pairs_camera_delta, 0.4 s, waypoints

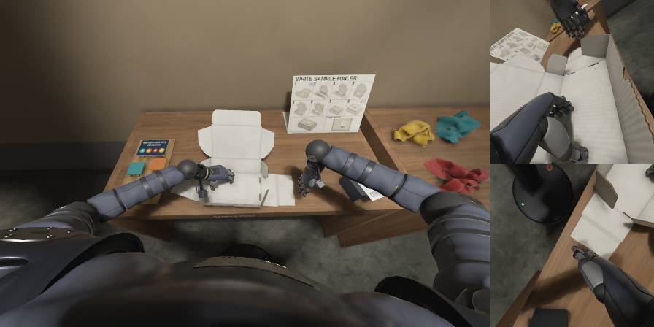R 320 93 674, 79 43 44, -60 35 72, 29, tips 56 104 74, 26 143 97, 4 153 102, -18 145 97, -40 122 87. L -108 100 773, 0 54 84, -90 36 -23, 72, tips 15 -2 125, 21 -89 126, 4 -89 125, -12 -91 122, -28 -92 108. Base. Head 8 57. Camera 721, 0 -54 -84

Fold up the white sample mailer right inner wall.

R: position x=-3 y=+7 z=+15 rotation rx=+0.0 ry=-1.2 rz=+0.8 thumb thumb_x=+0 thumb_y=+0 thumb_z=+0 index index_x=+0 index_y=+0 index_z=+0 middle middle_x=+0 middle_y=+1 middle_z=-1 ring ring_x=+0 ring_y=+0 ring_z=+1 little little_x=-1 little_y=+2 little_z=-2 | L: position x=-5 y=+12 z=+13 rotation rx=-1.1 ry=-1.1 rz=+0.8 grip=-15 thumb thumb_x=+0 thumb_y=-5 thumb_z=+0 index index_x=+0 index_y=+1 index_z=+0 middle middle_x=+0 middle_y=+0 middle_z=+1 ring ring_x=+0 ring_y=+0 ring_z=+0
